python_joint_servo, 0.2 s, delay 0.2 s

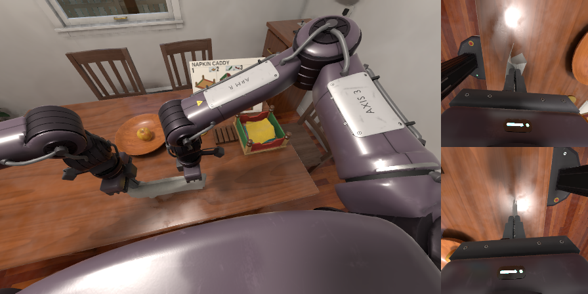R joints 105 8 -108 110 -69 8 102, 354 30 160, 0 1 -100, -100 0 0, 2. L joints 116 62 -120 132 -77 4 67, 356 239 177, 0 0 -100, 100 -1 0, 2. Torso joints 716. Base. Head -12 56. Camera 125 -13 665, 54 -12 -83, -21 -98 0
right.servo_j([1.831, 0.133, -1.884, 1.926, -1.210, 0.142, 1.785])
right.gripper.move(0.002)
left.servo_j([2.017, 1.083, -2.094, 2.299, -1.340, 0.064, 1.164])
left.gripper.move(0.002)
torso.move(0.716)
base.move(0.000, 0.000, 0.000)
head.move(-0.208, 0.976)

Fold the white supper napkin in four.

right.servo_j([1.852, 0.277, -1.919, 2.078, -1.199, 0.106, 1.779])
right.gripper.move(0.000)
left.servo_j([1.962, 0.926, -2.036, 2.336, -1.303, 0.063, 1.358])
left.gripper.move(0.003)
